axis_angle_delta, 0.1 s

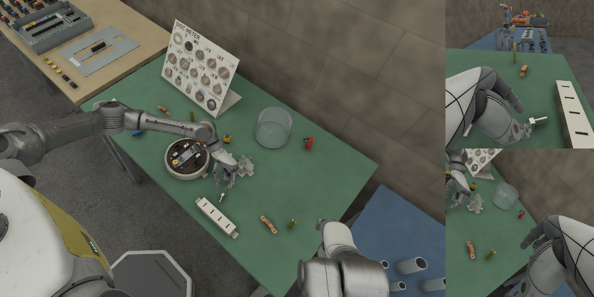R 525 -439 312, 0 0 -100, 87 50 0, 54, tips 11 2 134, 16 99 135, 7 47 80, -11 43 71. L 569 -63 52, -50 -27 -82, -41 91 -5, 10, tips 15 -32 134, 17 -69 135, 7 -47 80, -11 -44 71. Base. Camera 230 -372 1044, 39 36 -84, 68 -73 1

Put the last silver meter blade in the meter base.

right position: 0.0 0.0 0.0; gripper: 5.5; thumb: 0.0 0.0 0.0; index: 0.0 0.0 0.0; middle: 0.0 0.0 0.0; ring: 0.0 0.0 -0.1
left position: 0.3 -0.5 -0.8; rotation: -0.41 0.61 0.68 2.0; gripper: 1.0; thumb: 0.0 0.0 0.0; index: 0.0 0.0 0.0; middle: 0.0 0.0 0.0; ring: 0.0 0.1 0.0
base: 0.0 0.0 0.0
